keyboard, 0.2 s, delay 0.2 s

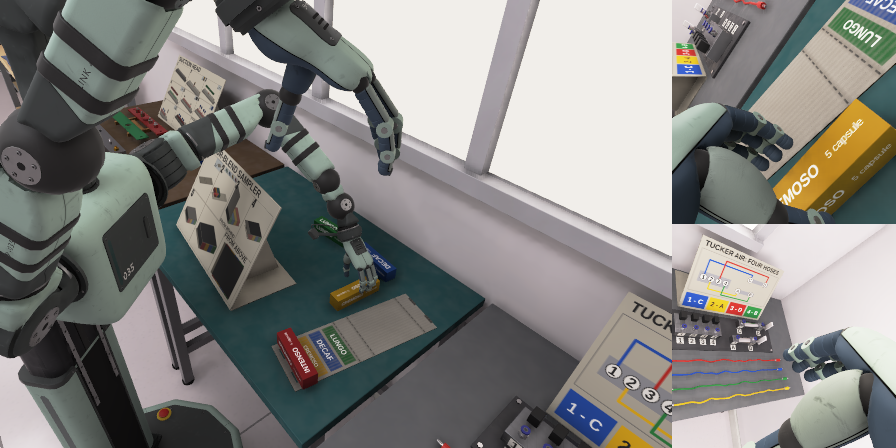R 3 166 344, 0 100 0, 99 0 -14, 81, tips 13 -10 103, 18 89 104, 3 90 105, -11 90 102. L 93 775 822, 1 100 0, -59 1 81, 56, tips 13 -5 105, 18 -73 106, 3 -73 105, -11 -74 102. Base. Camera 1689, 3 59 81, 100 -6 0

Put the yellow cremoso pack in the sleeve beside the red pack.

L> f9 s2 x9 thumb 0 -2 0 index 0 2 0 middle 0 2 0 ring 0 3 0
